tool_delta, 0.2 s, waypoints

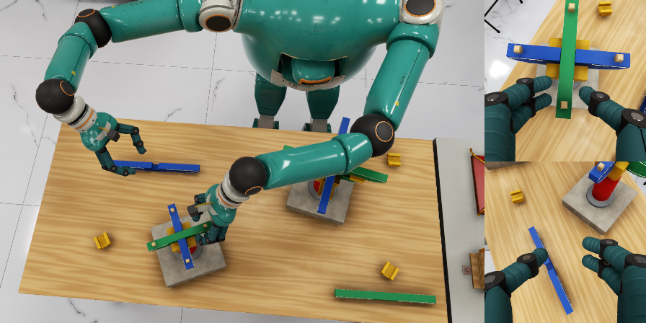R -268 965 386, 51 82 -26, -47 1 -89, 39, tips 0 -29 145, 12 27 147, -12 27 147. L -104 984 227, -46 86 -22, -37 4 93, 30, tips 0 24 146, 12 -23 146, -12 -23 146. Base. Camera 1168, -1 93 37, 100 1 0

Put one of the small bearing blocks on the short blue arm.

R483538515492498511513t500493500i500507500m500507500 L502490462502501496501t500500500i500500500m500501500 B500500500
